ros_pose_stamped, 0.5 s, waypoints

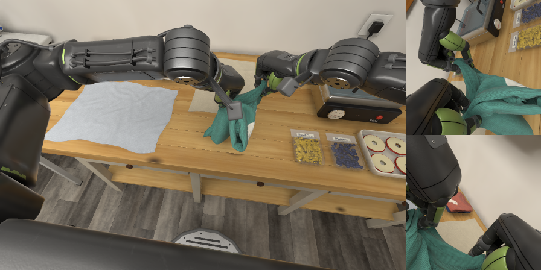R 519 -83 1067, 21 16 -96, 75 61 27, 2, tips 13 25 123, 19 39 121, 6 45 63, -10 43 56, -22 42 51. L 443 10 1063, 15 14 -98, -70 71 -1, 0, tips 19 -52 121, 15 -69 125, 7 -45 63, -10 -43 56, -22 -41 51. Base. Head 8 56. Camera 106 10 1427, 55 8 -83, 14 -99 0
right_pose: {position: {x: 0.5185, y: -0.0825, z: 1.0672}, orientation: {x: 0.426, y: 0.895, z: 0.120, w: 0.060}}
right_gripper: {position: 0.0016}
right_thumb: {thumb_x: 0.0132, thumb_y: 0.0254, thumb_z: 0.1233}
right_index: {index_x: 0.0188, index_y: 0.0392, index_z: 0.1210}
right_middle: {middle_x: 0.0064, middle_y: 0.0447, middle_z: 0.0627}
right_ring: {ring_x: -0.0101, ring_y: 0.0426, ring_z: 0.0556}
right_little: {little_x: -0.0219, little_y: 0.0416, little_z: 0.0509}
left_pose: {position: {x: 0.4432, y: 0.0103, z: 1.0634}, orientation: {x: -0.378, y: 0.920, z: 0.036, w: 0.098}}
left_gripper: {position: 0.0000}
left_thumb: {thumb_x: 0.0188, thumb_y: -0.0524, thumb_z: 0.1213}
left_index: {index_x: 0.0145, index_y: -0.0691, index_z: 0.1246}
left_middle: {middle_x: 0.0067, middle_y: -0.0448, middle_z: 0.0630}
left_ring: {ring_x: -0.0097, ring_y: -0.0430, ring_z: 0.0559}
left_little: {little_x: -0.0219, little_y: -0.0414, little_z: 0.0512}
base: {forward: 0.0000, left: 0.0000, turn_left: 0.000}
head: {pan: 0.141, tilt: 0.976}

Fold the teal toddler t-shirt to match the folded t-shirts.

right_pose: {position: {x: 0.5025, y: -0.1344, z: 1.0677}, orientation: {x: 0.537, y: 0.833, z: 0.109, w: 0.074}}
right_gripper: {position: 0.0000}
right_thumb: {thumb_x: 0.0206, thumb_y: 0.0670, thumb_z: 0.1045}
right_index: {index_x: 0.0263, index_y: 0.0093, index_z: 0.0968}
right_middle: {middle_x: 0.0064, middle_y: 0.0444, middle_z: 0.0633}
right_ring: {ring_x: -0.0107, ring_y: 0.0420, ring_z: 0.0561}
right_little: {little_x: -0.0215, little_y: 0.0416, little_z: 0.0509}
left_pose: {position: {x: 0.4528, y: -0.0249, z: 1.0636}, orientation: {x: -0.256, y: 0.960, z: 0.021, w: 0.111}}
left_thumb: {thumb_x: 0.0210, thumb_y: -0.0838, thumb_z: 0.0994}
left_index: {index_x: 0.0220, index_y: -0.0298, index_z: 0.1062}
left_middle: {middle_x: 0.0067, middle_y: -0.0448, middle_z: 0.0629}
left_ring: {ring_x: -0.0098, ring_y: -0.0432, ring_z: 0.0557}
left_little: {little_x: -0.0212, little_y: -0.0406, little_z: 0.0519}
head: {pan: 0.139, tilt: 0.976}
